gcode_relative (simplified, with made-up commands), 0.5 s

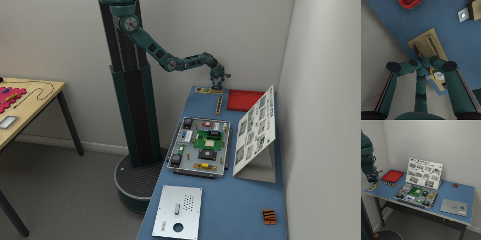R -22 540 35, -10 6 -99, -3 -100 -6, 0, tips 0 -6 151, 9 5 152, -5 3 152. Base. Camera 1476 -179 1043, -75 23 -62, 32 95 -5

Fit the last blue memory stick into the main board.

G91 G1 X0.3 Y0.0 Z12.9 A-0.1 B-0.1 C-0.5 S44.1
